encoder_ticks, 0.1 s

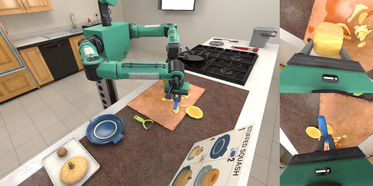R joints 92 38 -92 62 108 -81 -77, 756 -285 148, 3 31 -95, -98 -17 -8, 15. L joints 94 11 -95 81 92 -96 -102, 617 8 127, -3 18 -98, 15 -97 -18, 85. Torso joints 691. Base. Camera 905 -860 618, -45 67 -59, 85 52 -6
3098,2480,1000,2755,3271,1123,1168,15,3114,2178,962,2968,3095,957,888,85,691,0,0,2048

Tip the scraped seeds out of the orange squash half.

3082,2545,1011,2781,3262,1118,1158,0,3129,2147,940,2961,3075,922,818,60,691,0,0,2048
